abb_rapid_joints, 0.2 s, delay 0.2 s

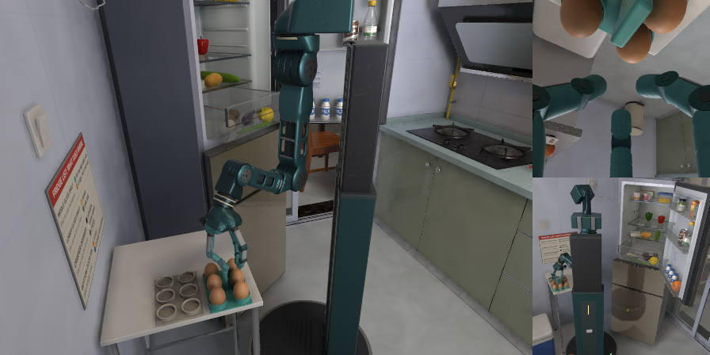R joints -58 -3 123 0 -79 -139, 214 330 942, -29 33 -90, -88 -46 11, 29, tips 0 -23 152, 20 12 152, -19 11 151. Torso joints 767. Base. Camera 16 1031 1529, 14 -90 -42, -99 -14 -2
MoveAbsJ [-58.1,-3.2,122.8,-0.2,-79.2,-139.2], vmax, fine, tool0;
g_MoveTo 28.8;
Set_thumb [0.0,-23.1,151.8];
Set_index [20.1,11.6,151.8];
Set_middle [-18.8,10.9,151.5];
Set_torso [767.3];
Set_base [0.0,0.0,0.0];

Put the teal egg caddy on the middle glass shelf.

MoveAbsJ [-39.4,-11.0,122.9,25.2,-65.0,-153.9], vmax, fine, tool0;
g_MoveTo 32.9;
Set_thumb [0.0,-24.8,152.4];
Set_index [22.2,12.4,152.6];
Set_middle [-21.4,12.2,152.3];
